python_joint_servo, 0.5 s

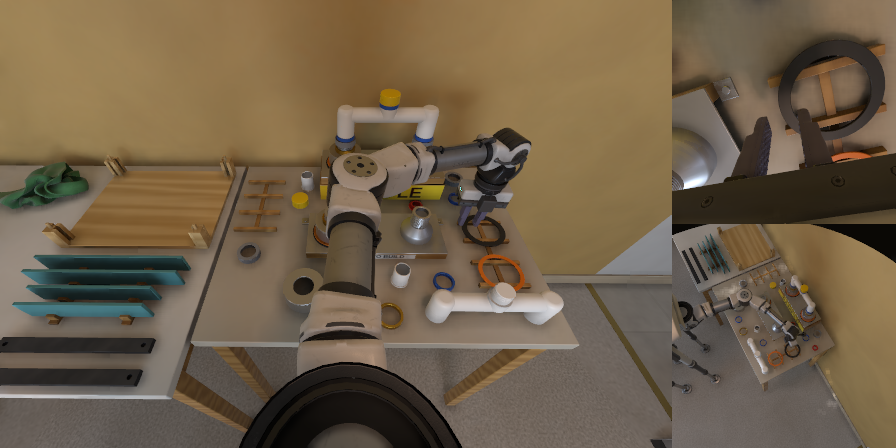R joints -8 90 96 71 -92 -85 116, 796 -283 852, -1 1 -100, 3 -100 -1, 28. Torso joints 630. Base. Camera 248 9 1419, 66 8 -75, 11 -99 0
arm.servo_j([-0.144, 1.574, 1.672, 1.241, -1.607, -1.488, 2.019])
arm.gripper.move(0.028)
torso.move(0.630)
base.move(0.000, 0.000, 0.000)

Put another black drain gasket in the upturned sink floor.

arm.servo_j([-0.132, 1.549, 1.681, 1.215, -1.588, -1.468, 2.030])
